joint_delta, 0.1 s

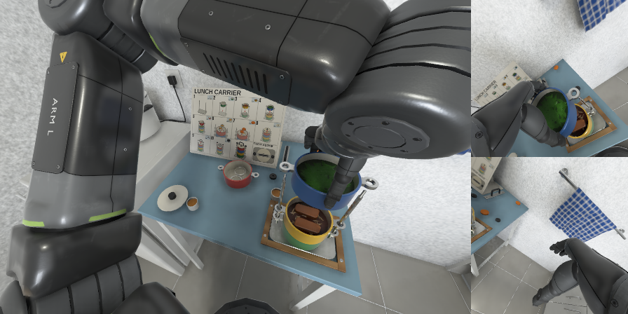R joints 123 79 -68 115 -81 95 -155, 394 -341 1101, 0 0 -100, 97 26 0, 96, tips 15 -12 123, 21 106 124, 4 106 125, -13 107 122, -28 104 102. L joints 146 20 -99 119 97 -88 108, 388 28 1047, 0 0 -100, -98 -22 0, 96, tips 15 8 123, 21 -111 120, 4 -112 122, -13 -109 121, -28 -106 101. Torso joints 193. Base. Head 34 35. Camera 140 47 1284, 59 46 -66, 55 -83 -8

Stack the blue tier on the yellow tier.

L495497496502494503505494t498471502i499515504m500511502r501507502l500500500 B500500500
